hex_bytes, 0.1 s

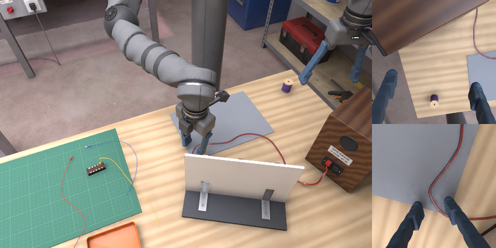R 12 680 479, -2 100 5, 73 5 -68, 37. L 376 517 584, 0 100 0, -100 0 -4, 124. Camera 710, -1 77 64, 100 2 0

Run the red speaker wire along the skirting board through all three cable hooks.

802801809800800800BA2800800800800800800000
